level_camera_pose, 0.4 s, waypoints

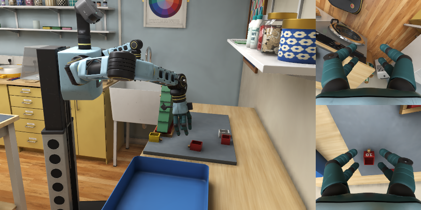R 129 439 1046, 20 98 -7, 34 0 94, 47, tips 18 -32 131, 19 32 131, -19 31 131, -19 -32 131. L -138 336 1686, -1 100 0, -37 0 93, 50, tips 19 33 131, 19 -33 131, -19 -33 131, -19 33 131. Base. Camera 1417, 1 30 95, 100 -2 0
R532610512520598493534500594047t500500500i500500500m500500500r500500500 L465584671499600500463500593050t500500500i500500500m500500500r500500500 B500500500

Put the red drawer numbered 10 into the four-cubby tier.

R538615510521597492534500594047i500501500 L465584671499600500463500593049
